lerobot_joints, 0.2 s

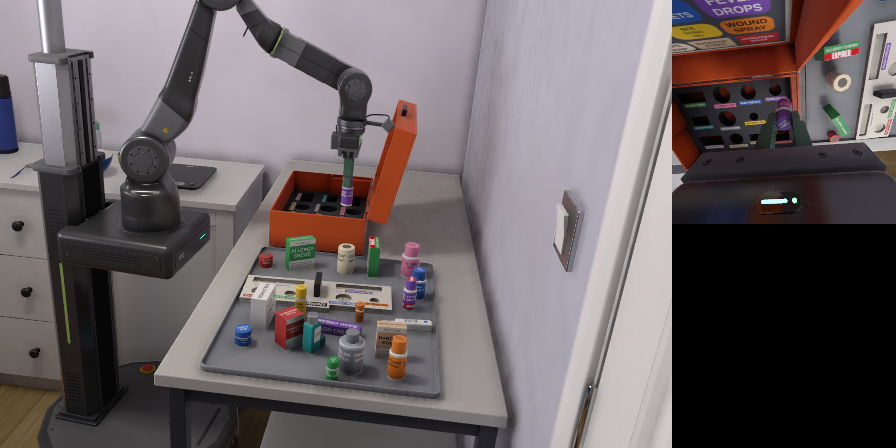R joints -15 31 84 0 65 10, 544 66 1012, 0 0 -100, 9 -100 0, 21. Torso joints 457. Camera 800 -1412 1511, -17 91 -38, 98 21 6
{"j1.pos": -15.4, "j2.pos": 30.7, "j3.pos": 84.0, "j4.pos": -0.1, "j5.pos": 65.3, "j6.pos": 10.0, "grip.pos": 19, "t1.pos": 456.9}

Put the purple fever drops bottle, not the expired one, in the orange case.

{"j1.pos": -17.4, "j2.pos": 34.0, "j3.pos": 85.1, "j4.pos": 0.2, "j5.pos": 60.7, "j6.pos": 11.9, "grip.pos": 15, "t1.pos": 456.9}
